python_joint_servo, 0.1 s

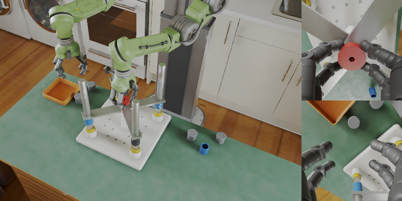R joints 8 -5 84 19 139 120 -5, 544 -262 219, 0 0 -100, -71 70 0, 58, tips 18 -37 146, 18 37 147, -18 37 147, -18 -37 146. L joints -22 25 23 58 130 134 141, 565 -2 189, -1 0 -100, -98 20 1, 22, tips 19 19 145, 18 -19 146, -18 -18 145, -18 19 145. Torso joints 848. Base. Camera 1264 419 1081, -62 -27 -74, -44 90 4
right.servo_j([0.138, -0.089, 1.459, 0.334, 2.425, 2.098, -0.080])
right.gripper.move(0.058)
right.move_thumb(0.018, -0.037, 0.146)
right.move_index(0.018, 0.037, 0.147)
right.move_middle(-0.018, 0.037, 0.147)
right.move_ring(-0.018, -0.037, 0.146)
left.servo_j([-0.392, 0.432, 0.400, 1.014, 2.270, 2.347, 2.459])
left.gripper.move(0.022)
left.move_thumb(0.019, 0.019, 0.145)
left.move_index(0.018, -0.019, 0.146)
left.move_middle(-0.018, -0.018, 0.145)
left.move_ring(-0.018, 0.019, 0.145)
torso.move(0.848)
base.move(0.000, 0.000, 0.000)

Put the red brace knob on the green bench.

right.servo_j([0.138, -0.090, 1.460, 0.334, 2.425, 2.099, -0.080])
right.move_middle(-0.018, 0.038, 0.146)
right.move_ring(-0.018, -0.037, 0.147)
left.servo_j([-0.394, 0.421, 0.414, 1.024, 2.259, 2.359, 2.444])
left.gripper.move(0.008)
left.move_thumb(0.019, 0.010, 0.142)
left.move_index(0.018, -0.004, 0.140)
left.move_middle(-0.018, -0.006, 0.140)
left.move_ring(-0.018, 0.004, 0.139)
